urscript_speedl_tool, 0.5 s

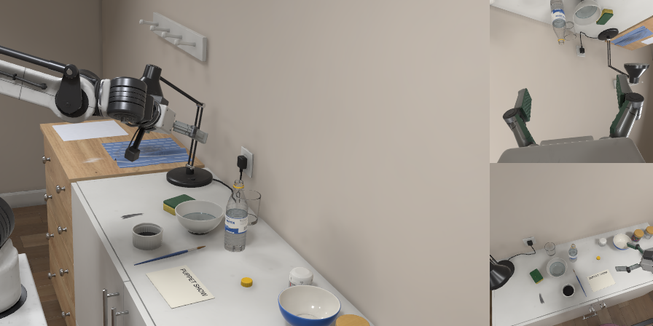R -129 495 1465, 34 53 78, -92 2 39, 126. Camera 925, 2 36 93, 100 -6 0

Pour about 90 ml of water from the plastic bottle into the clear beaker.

speedl(in_tool([0.073, 0.002, 0.045, 0.00, 0.00, 0.00]), a=5)
rq_move(0)
